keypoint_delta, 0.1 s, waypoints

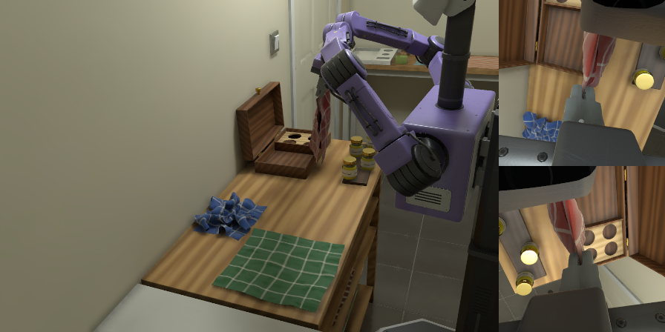R 247 524 1665, -30 95 7, -88 -31 36, 3. L 205 525 1566, -21 94 28, 88 30 -37, 3. Base. Camera 1642, -3 45 89, 100 7 0

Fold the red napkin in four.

R511517496503500498510504494 L512517495511503495502502499 B500500500
